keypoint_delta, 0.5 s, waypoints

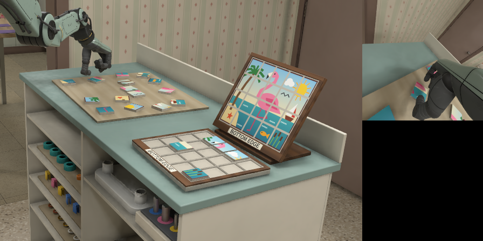R -297 574 2000, 0 100 0, 58 0 82, 29, tips 22 23 128, 22 90 130, 8 53 90, -14 48 80. Base. Camera 611, 2 35 94, 100 -7 0

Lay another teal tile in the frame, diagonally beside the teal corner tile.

R500526500t500500500i500500500m500500500r500500500 B500500500
